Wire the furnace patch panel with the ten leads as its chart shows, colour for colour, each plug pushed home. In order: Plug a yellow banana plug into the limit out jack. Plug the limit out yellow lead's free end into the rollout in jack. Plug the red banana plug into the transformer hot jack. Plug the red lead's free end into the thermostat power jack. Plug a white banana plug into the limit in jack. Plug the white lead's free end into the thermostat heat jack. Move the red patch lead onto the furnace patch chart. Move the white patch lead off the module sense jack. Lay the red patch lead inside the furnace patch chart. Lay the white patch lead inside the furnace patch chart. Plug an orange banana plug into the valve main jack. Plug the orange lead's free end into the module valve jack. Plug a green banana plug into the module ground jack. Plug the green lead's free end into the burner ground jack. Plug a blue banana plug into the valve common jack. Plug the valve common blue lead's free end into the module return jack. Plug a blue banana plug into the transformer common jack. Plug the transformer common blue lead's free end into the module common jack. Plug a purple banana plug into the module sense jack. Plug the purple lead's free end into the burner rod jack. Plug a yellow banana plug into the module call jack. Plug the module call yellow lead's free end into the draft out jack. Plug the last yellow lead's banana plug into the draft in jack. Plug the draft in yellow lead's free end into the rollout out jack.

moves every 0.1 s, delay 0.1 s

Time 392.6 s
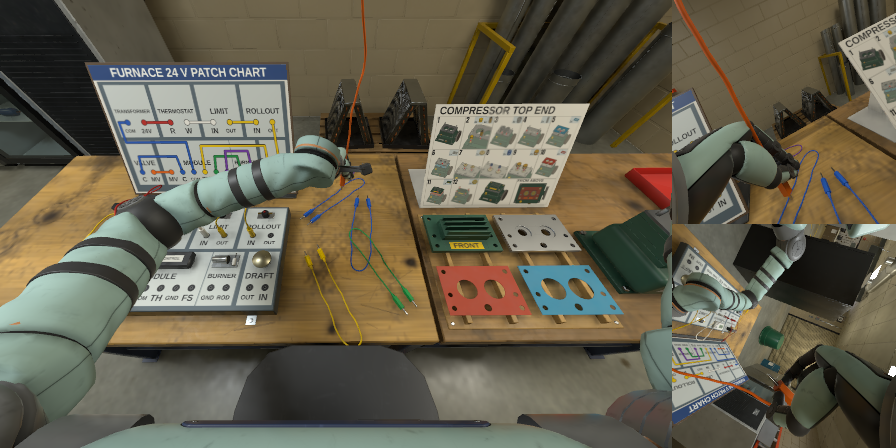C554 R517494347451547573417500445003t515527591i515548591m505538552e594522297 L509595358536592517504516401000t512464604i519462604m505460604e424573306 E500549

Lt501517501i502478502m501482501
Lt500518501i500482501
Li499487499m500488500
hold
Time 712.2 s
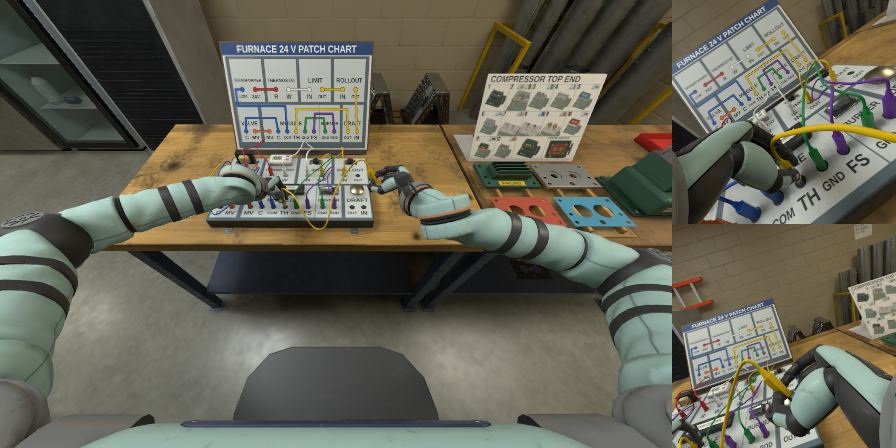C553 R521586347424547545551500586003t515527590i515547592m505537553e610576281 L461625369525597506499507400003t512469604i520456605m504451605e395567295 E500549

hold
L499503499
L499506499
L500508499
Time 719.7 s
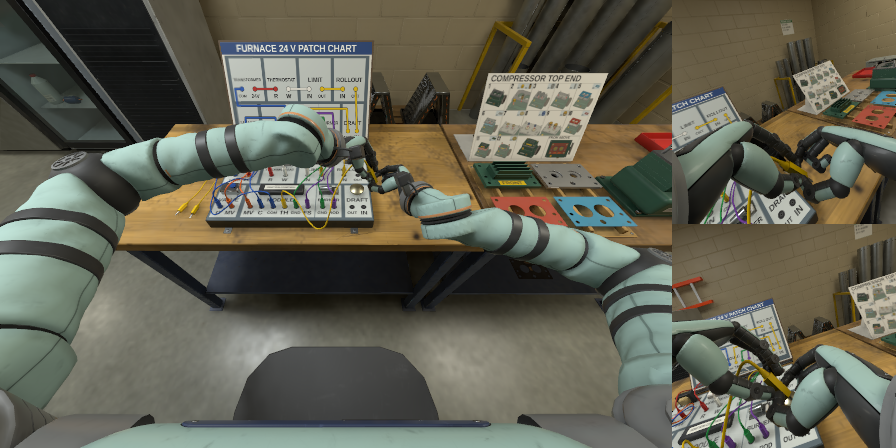C553 R521585347424547545551500586002t515527591i515547592m505537553e610576281 L520580346552585493467513406013t513475605i520450606m505448605e417553309 E500549

Lt500495500i500506500m500505500
R499498499 Lt500494499i500506499m500505500
Lt500495500i500501499m501500500
L500499499t501492498i499504499m500502499
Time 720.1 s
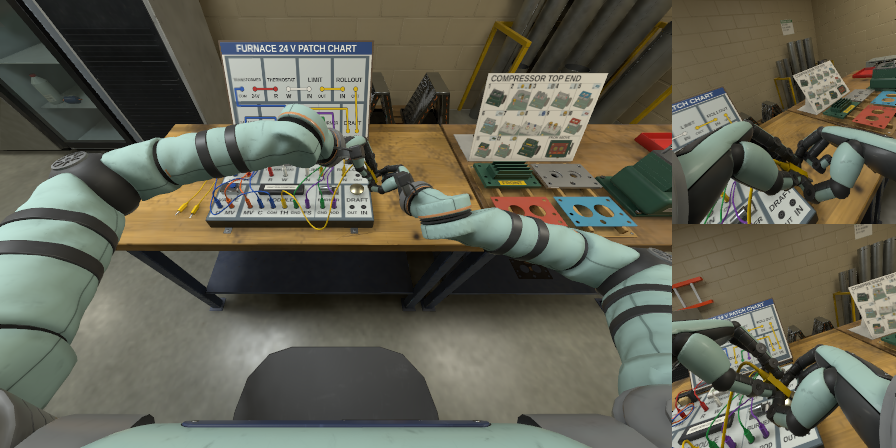C553 R521585347424547545551500586002t514527591i515547592m505537553e610576281 L520580347552585493467513406006t512473605i521456606m505452606e417553309 E500549

Lt501486495i498506497m499505497
Lt502482493i497509496m499508496
Lt502484494
Lt502483494i498509497m500509496
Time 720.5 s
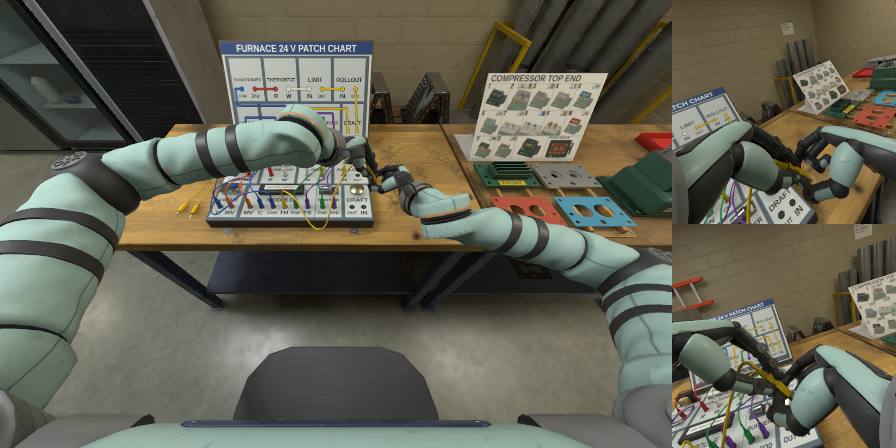C553 R521585347424547545551500586002t515527591i515547592m505537553e610576281 L520580347552585493467513406004t512471604i520456605m505451605e417553309 E500549

hold
hold
hold
Rt501505497i501495497
Rt500502499i500498499
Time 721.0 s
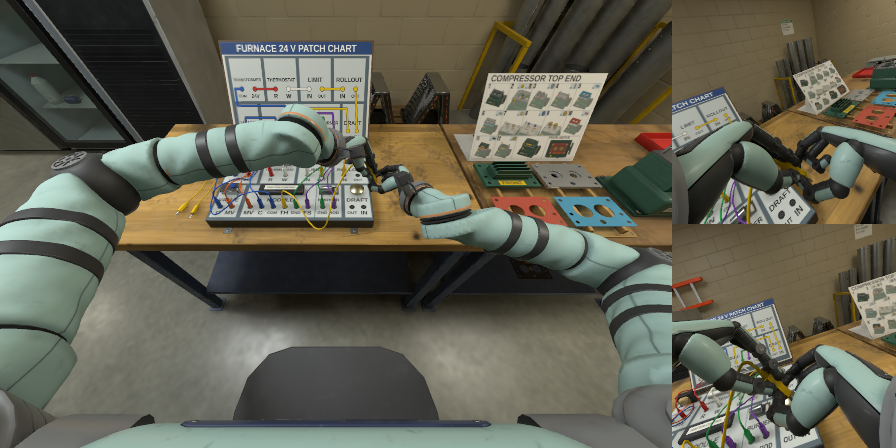C553 R521585347424547545551500586002t515527591i515547592m505537553e610576281 L520580347552585493467513406004t513471605i521457606m506452605e417553309 E500549

Rt500499500i500501500
Rt500499500i500501500
Rt501498500i500502500
Rt501497500i500502500
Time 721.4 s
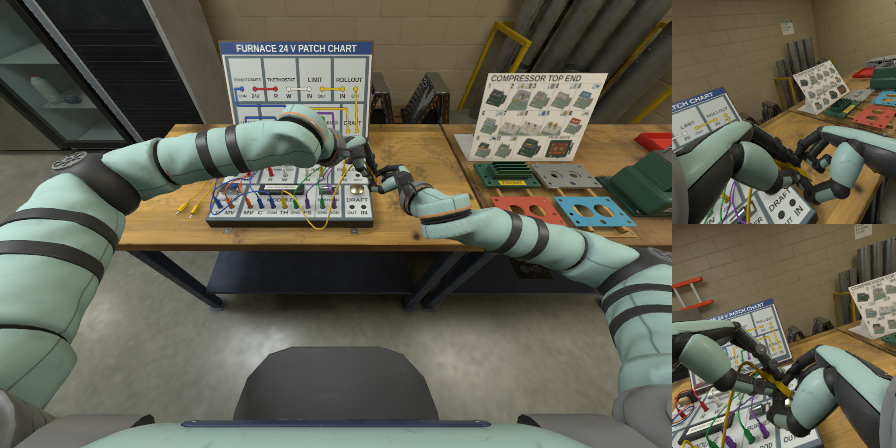C553 R521585347424547545551500586005t514526591i515549592m505537553e610576281 L520580347552585493467513406003t513471605i521457605m506452605e417553309 E500549

Rt500494500i499507500m500500501
Rt500489501i499511499m500499505
Ri499509499m500500505
Rt500497499m500500505
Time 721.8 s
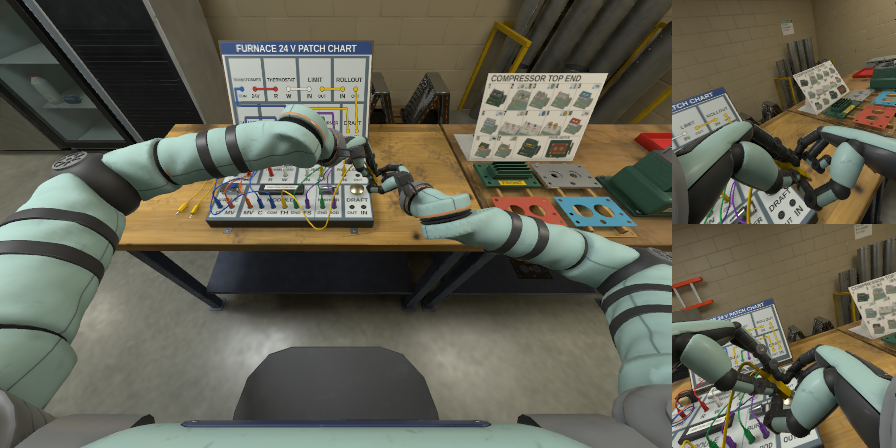C553 R521585347424547545551500586013t514520591i515555592m505537554e610576281 L520580347552585493467513406003t513471605i521457605m506452605e417553309 E500549

Rt500502499i500501500m500500505
R504496497
R509493494t500502500m500500503e507501491
R516489489e511504484
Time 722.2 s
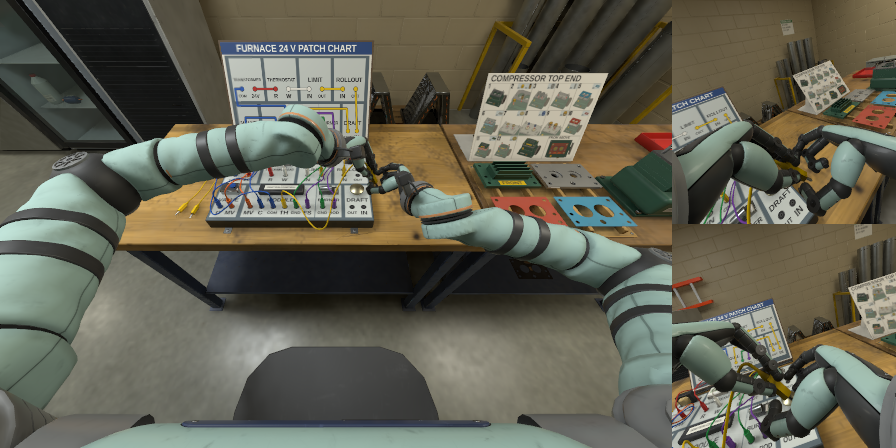C553 R522585346424547545551500586018t514518591i514560592m505537561e611575281 L520580347552585493467513406003t513471605i521457605m506452605e417553309 E500549

R522486486500499499500t499497500i499503500e516502478
R526487487499498497500t499496500i499504500e519497476 L500500501500499502500
R526490489498496494500e520485479 L499503505501497504500
R521497493497494492500 L499507510501495506500
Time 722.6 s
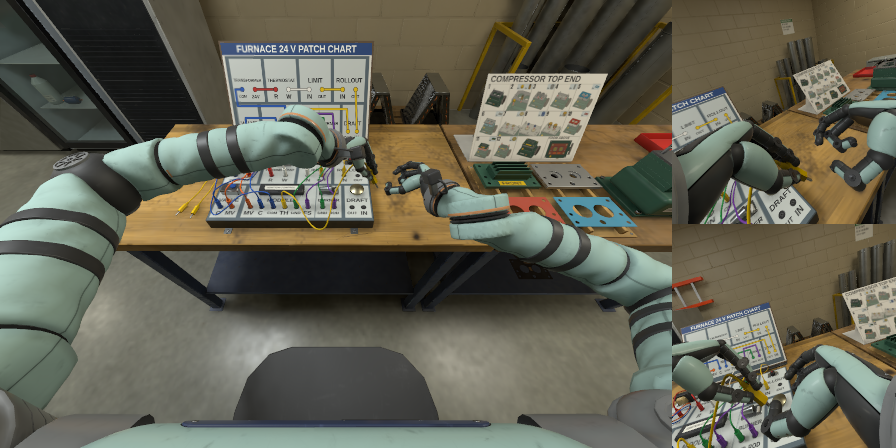C553 R531580341425549543550500587021t513516591i514562592m505537562e618575272 L520580347551586494468512406003t513471605i521457605m506452605e418553310 E500549

R517501497496492490500 L499511516502494509500
R514504501495491488500 L499514520502492512500t503483494
R513506502495490487500 L499516522503490513500
R513507502496490486500 L499516522503490513500
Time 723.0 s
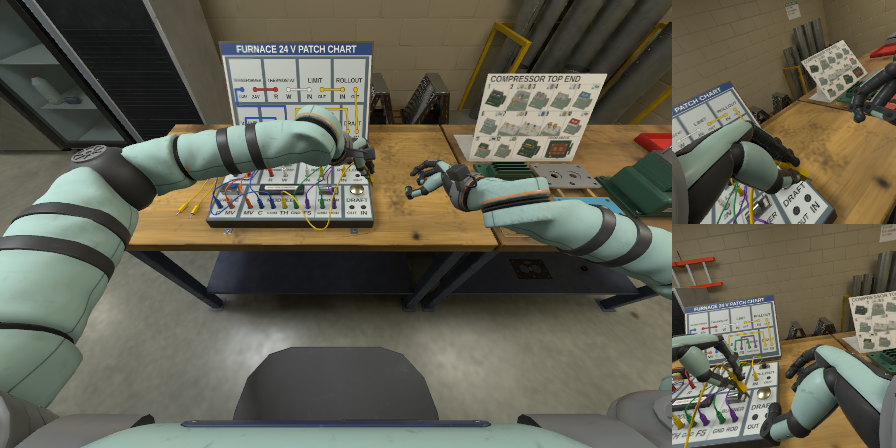C553 R540581340429563531539499592023t513515591i513564592m505537562e625564266 L519586354539592500475511404003t513471605i521457605m506452605e424552312 E500549

R512508501498491486500 L499516522503490514500
R512508500500492486500 L499517523503490514500
R512507501501493485500 L499516522504490514500
R511508501502493485500 L496516516503491513500
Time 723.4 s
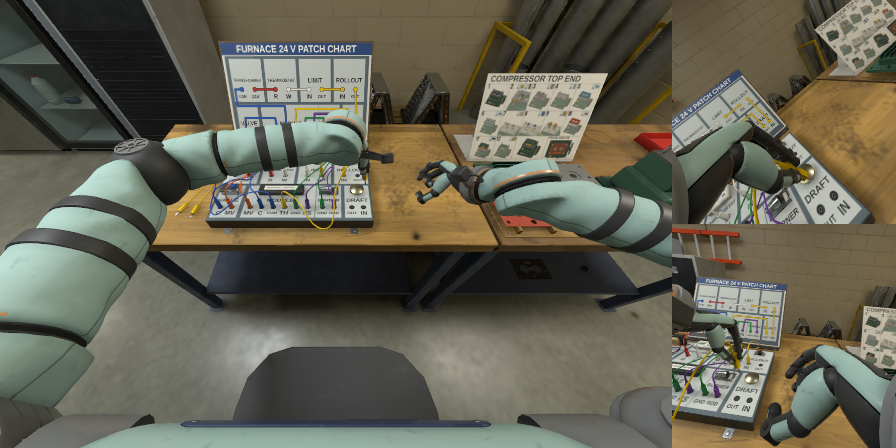C553 R546586340440578519525495597023t513515591i513564592m505537562e627555265 L519594365519598508488511401003t513471605i521457606m506452605e437551313 E500549

R511508501504493485500 L493516508503492511500
R510507500504494486500 L489516497502494507500
R508506499503495488500 L486517488501497504500e495505500
R504504499502497491500 L487519486501499502500
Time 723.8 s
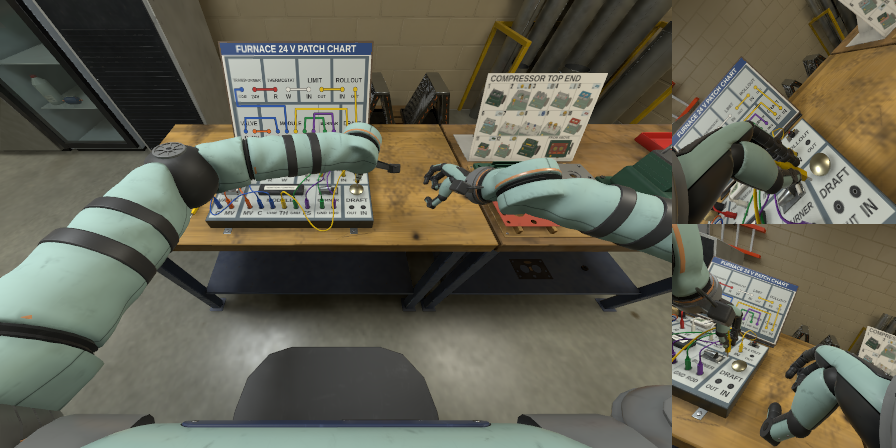C553 R552591341457589518513487598023t513515591i513564592m505537562e627553265 L516602370502599513497513401003t513471605i521457606m506452605e444553313 E500549

R502502499502498495500 L490521488
R501500499501499498500 L494522492
L498521496
L499515498
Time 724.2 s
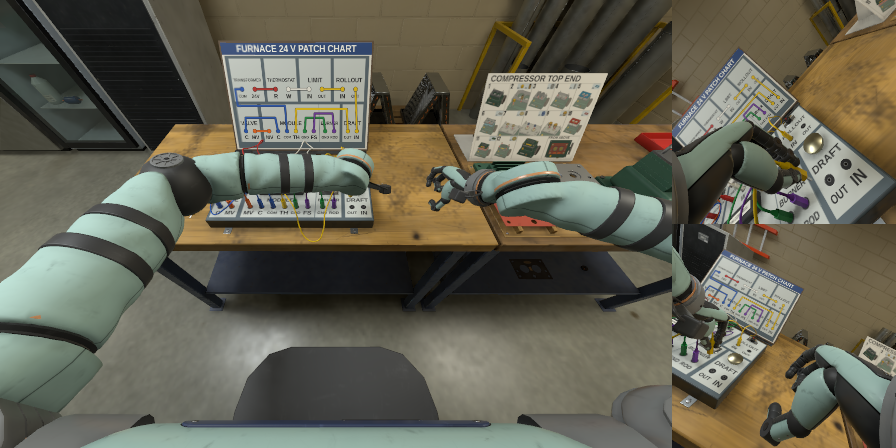C553 R554593341465592518508483598023t513515591i513564592m505537562e627553264 L512612365500599514498514401003t513471605i521457606m506452605e441557313 E500549

L499508499
hold
hold
R499498499
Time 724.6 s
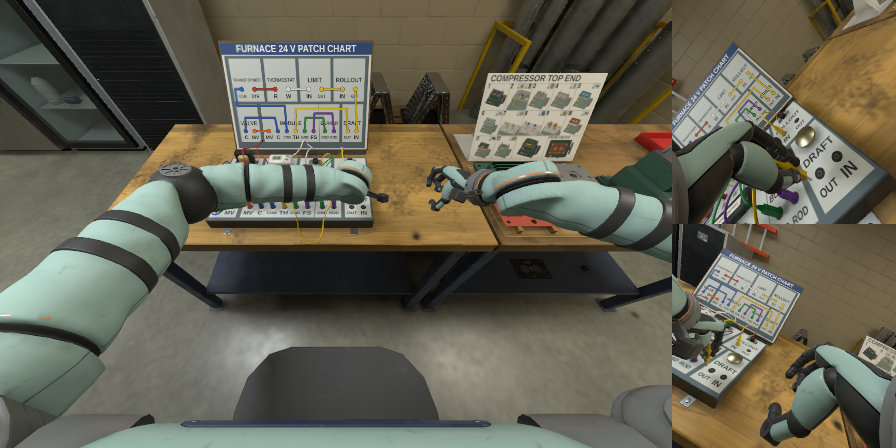C553 R554593341464592518508484598023t513515591i513564592m505537562e627553264 L512617365500599514498514401003t513471605i521457606m506452605e441560312 E500549

hold
hold
L507502500500499502500
L513505502501499503500
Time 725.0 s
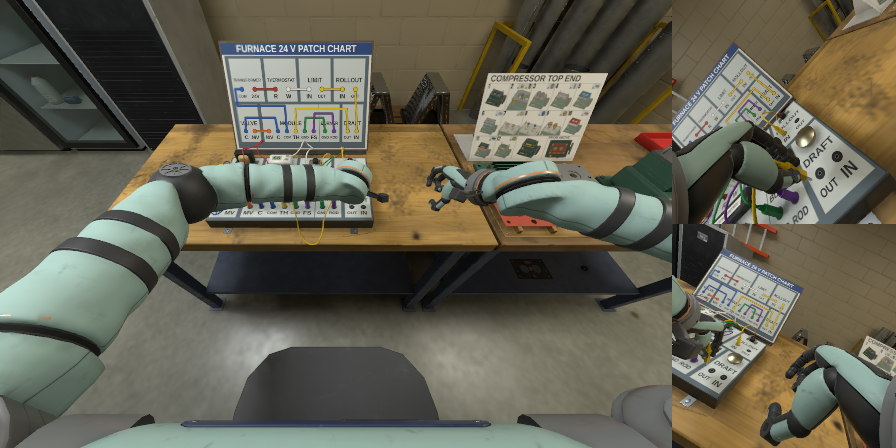C553 R554593341464592518508484598023t513515591i513564592m505537562e627553264 L512617365500599514498514401003t513471605i521457606m506452605e441560312 E500549

L508506503
L500506504
L495505504
L495505503
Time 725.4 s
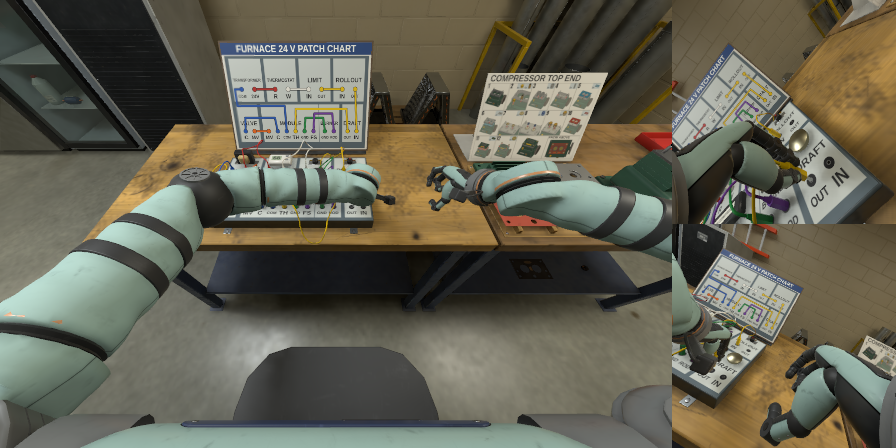C553 R554593341464592518508484598023t513515591i513564592m505537562e627553265 L515621367497599514499514401003t513471605i521457606m506452605e447562311 E500549

L496504503
L498503502
L499504499500500500500
L499504498
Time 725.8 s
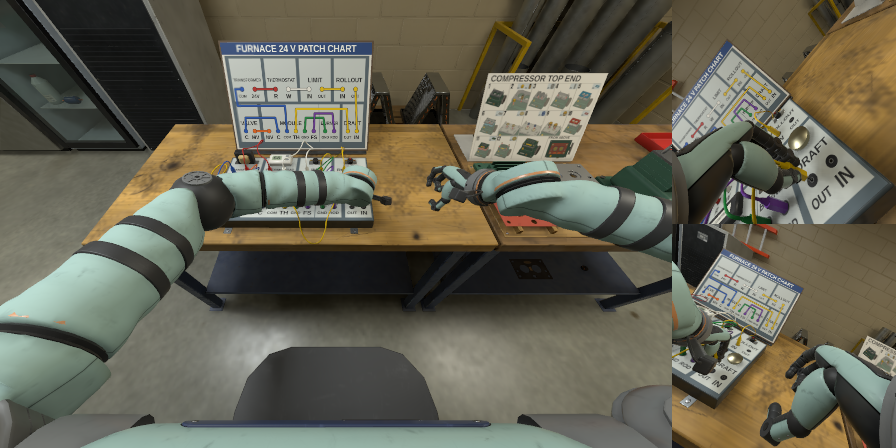C553 R554593341464592518508484598023t513515591i513564592m505537562e627553264 L514623369497599514499514401003t513471605i521457606m506452605e448564311 E500549

L499502498
hold
L499501499
hold
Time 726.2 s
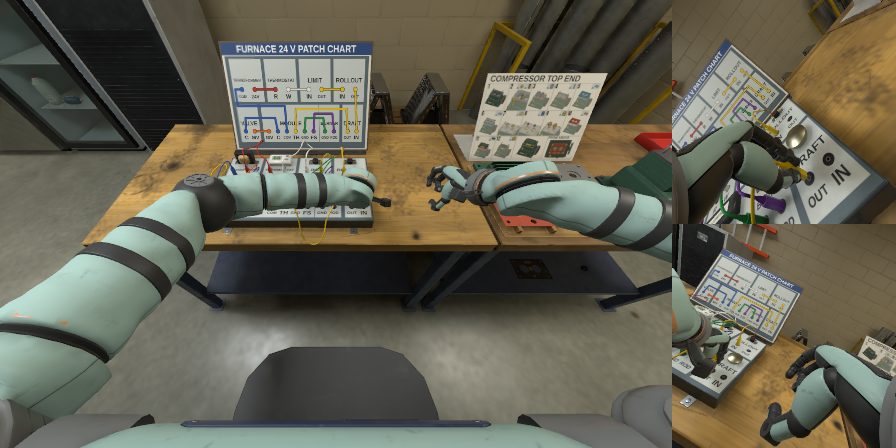C553 R554593341464592518508484598023t513515591i513564592m505537562e627553265 L514624368497599514499514401003t513471605i521457606m506452605e448564311 E500549

hold
L499503499
L499506499
L499507499
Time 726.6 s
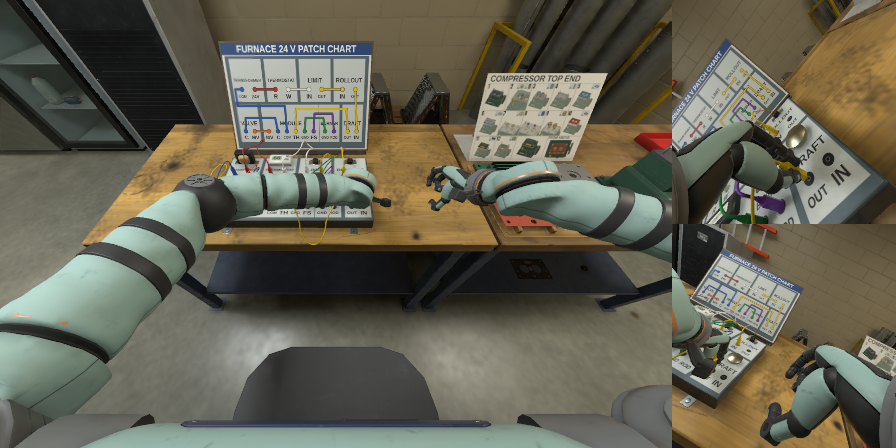C553 R554593341464592518508484598023t513515591i513564592m505537562e627553265 L514625369497599514499514401003t513471605i521457606m506452605e448565311 E500549

L499508498
L499510498e504503498
L499511499
L499508500i498503498m499510495
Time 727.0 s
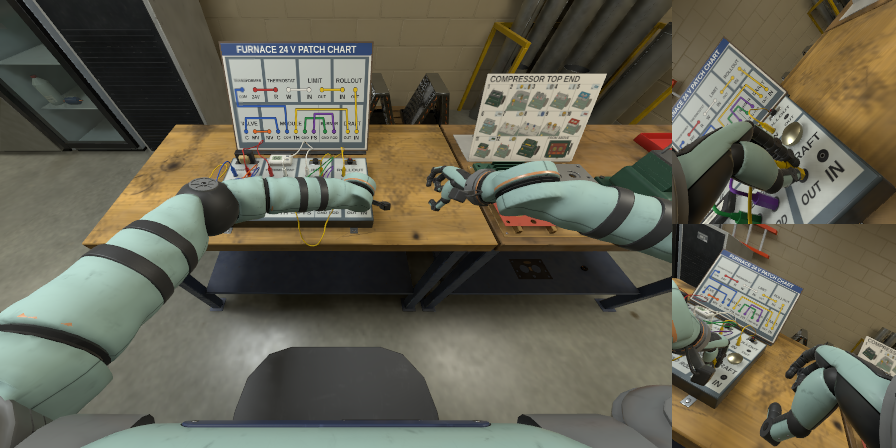C553 R554593341464592518508483598023t513515591i513564592m505537562e627553265 L514628369497599514499514401000t515469604i520460605m506451605e449566311 E500549

hold
hold
Lt500486495i499503499m499509497
L498501499
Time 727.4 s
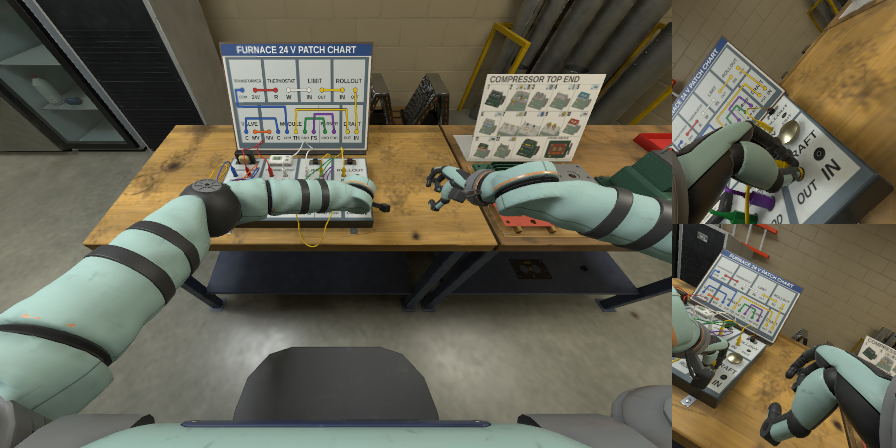C553 R554593341464592518508484598023t513515591i513564592m505537562e627553265 L514629369497599514498514401000t515468604i519459604m506451605e449566310 E500549

L498499500t500489496i499503499m499507497
Lt500497499i499501499m500503499
Lt500501500i500500499m501500499
Lt500501500i500499500m501499500
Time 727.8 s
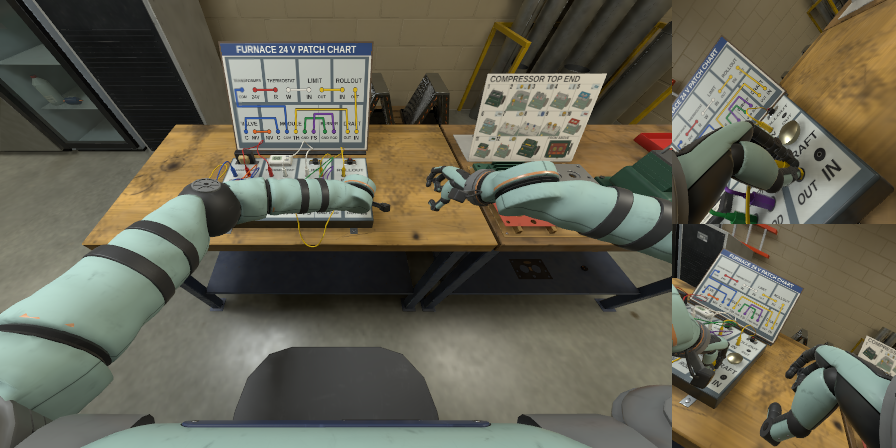C553 R554593341464592518508484598023t513515591i513564592m505537562e627553265 L514629369497599514498514401001t515469604i519459604m505451605e449566310 E500549

Lt500502500i500498500m500498499
Lt500502500i500497501m500498500
Lt500506500i501491501m500494500
Lt499512500i501479501m500488500
Lt499513500i501476500m500488500
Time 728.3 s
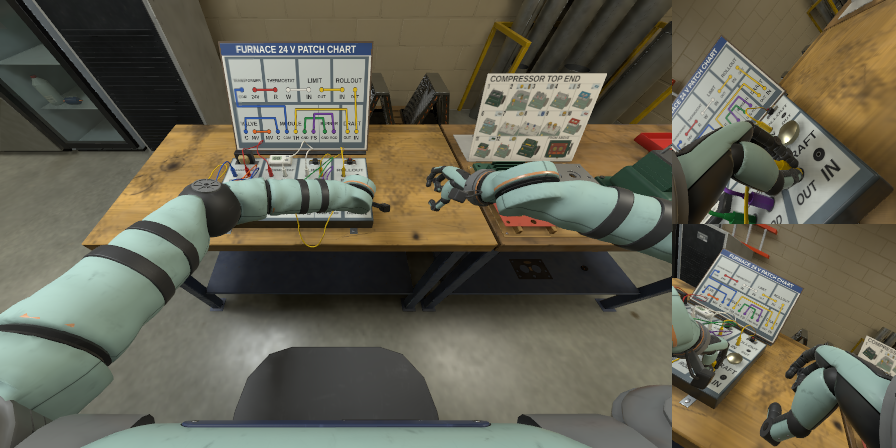C553 R554593341464592518508484598023t513515591i513564592m505537562e627553265 L514629368497599514498514401007t515472604i519457604m506447605e449566310 E500549

Lt499509500i499479499m499493500
L499498498t499505500i499493500
Li500500501
hold
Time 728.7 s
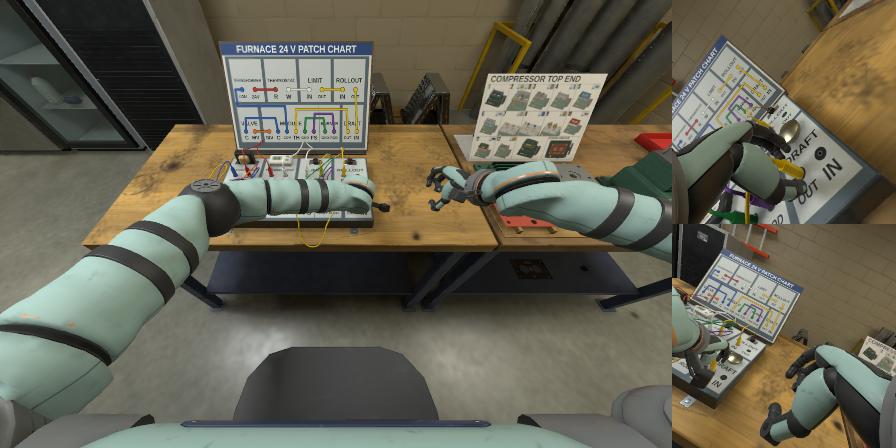C553 R554593341464592518508484598023t513515591i513564592m505537562e627553264 L514629368497599514499514401037t513484604i520433604m505436605e449566310 E500549

hold
Li500501500
Li500501500
hold
L499498499
L499494499
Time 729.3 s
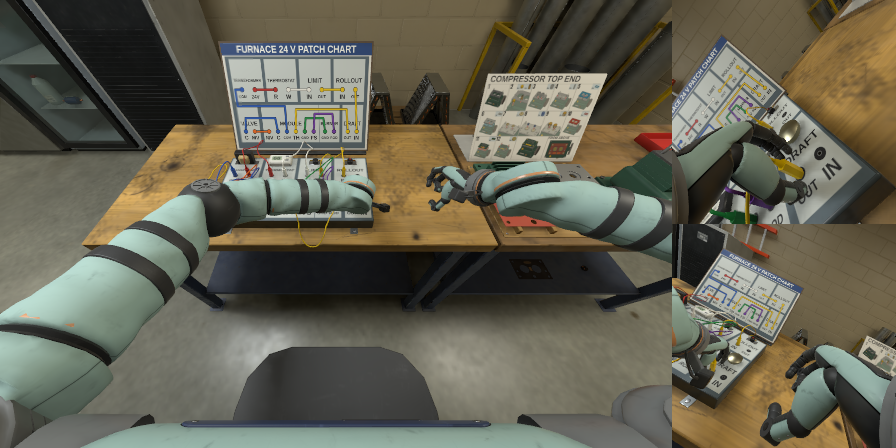C553 R554593341464592518508484598023t513515591i513564592m505537562e627553265 L514629368497599514499514401036t513485604i520436605m505436605e449566310 E500549

R498498499 L499489498
R497498499 L499480497
R497499499 L499471497
R496499499 L499466497499501500500
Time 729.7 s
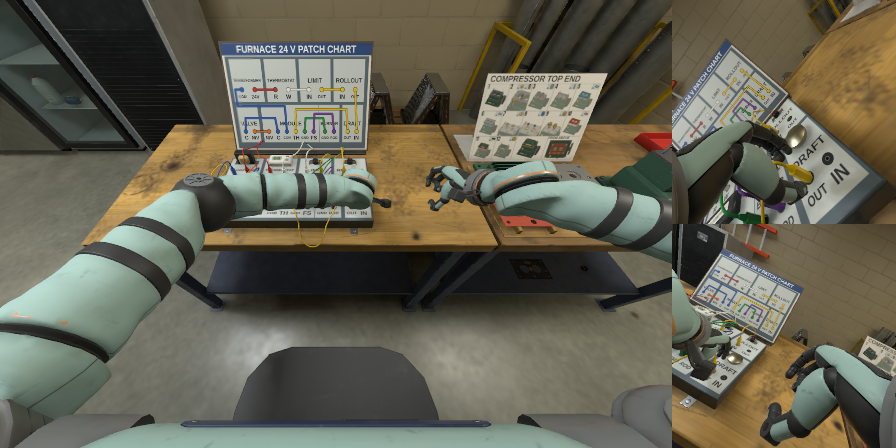C553 R554593341464592518508484598023t513515591i513564592m505537562e627553265 L514623368497599514499514401036t513485604i520436605m505436605e447564311 E500549

R496498498 L498464497499502500500t500503500i500497500m500497500e493479505
R496498498 L497468496498505500500t500509500i500491500m500491500e490479504
R496498499 L495474495497509501500
R496498499 L492482494496512501500
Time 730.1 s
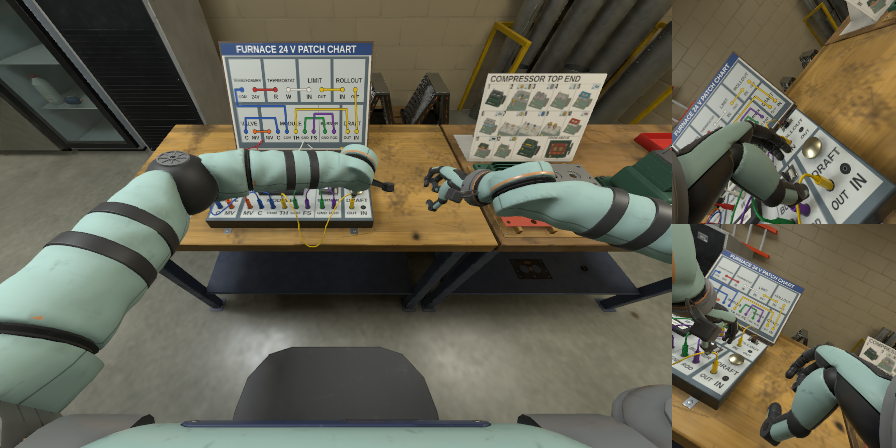C553 R552593341464592518508484598023t513515591i513564592m505537562e626554266 L513609367498599512492512401046t513490604i520431605m505431605e443556313 E500549

R496499499 L491489494495514500500
R496499499 L490493493495516500500
R496498499 L490495493495517501500
R496498499 L490496493495517501500
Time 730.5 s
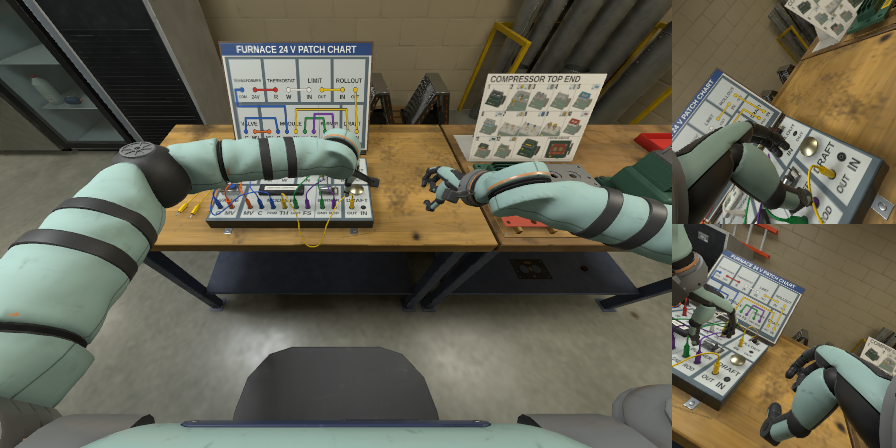C553 R551593341465592518508484598023t513515591i513564592m505537562e626555267 L510605364499600506470505405054t513494604i520428605m505428605e434552313 E500549

R496498499 L490496492496517501500
R496498499500500499500 L490496491498517500500
R496499499 L490496491498517500500
R496499499 L490496492499518500500
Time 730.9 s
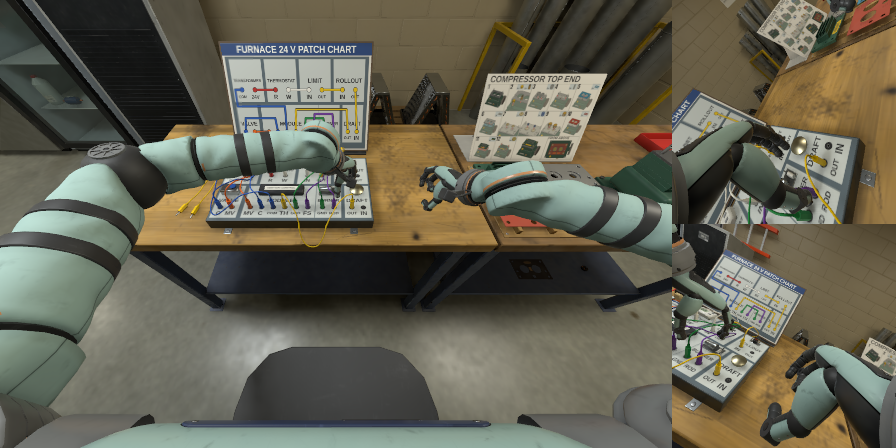C553 R550593341465592518508484598023t513515591i513564592m505537562e625555268 L506604360498600502446501416054t513494604i520428605m505428605e426552312 E500549

R496498499 L490496492499518499500
R496498498 L490496492499517499500
R496499498 L490496491500518500500
R496499499 L490496491500518500500
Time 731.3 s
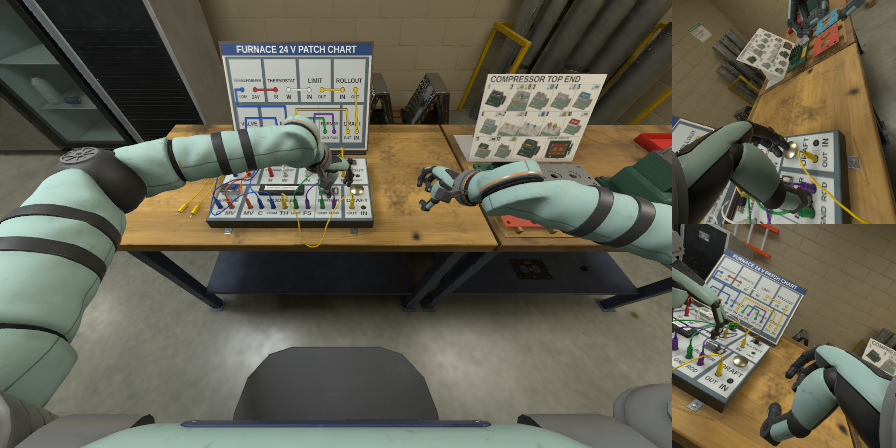C553 R549593341465592518508484598023t513515591i513564592m505537562e625556269 L502602357499600501425500434054t513494604i520428605m505428605e419552310 E500549

R496498499 L490495492499518500500
R497498499 L490496492499518500500
R497498499 L490496491500518500500
R496498499 L490496491500518500500
